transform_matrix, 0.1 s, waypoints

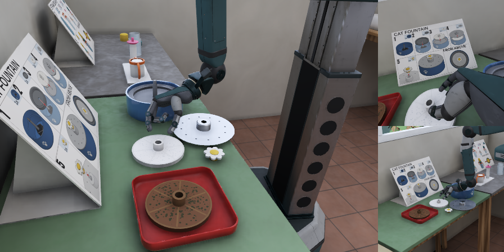R 504 291 56, 23 76 -61, 96 -29 0, 26, tips 15 19 124, 15 75 125, 7 43 74. Camera 519 976 465, -12 -86 -50, -99 11 4
matrix: 0.180 0.956 0.234 0.504 0.585 -0.295 0.756 0.291 0.791 0.001 -0.612 0.056; gripper: 0.026; thumb: 0.015 0.019 0.124; index: 0.015 0.075 0.125; middle: 0.007 0.043 0.074

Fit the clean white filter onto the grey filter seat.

matrix: 0.163 0.963 0.213 0.506 0.590 -0.268 0.762 0.311 0.791 0.001 -0.612 0.036; gripper: 0.018; thumb: 0.015 0.024 0.124; index: 0.015 0.070 0.125
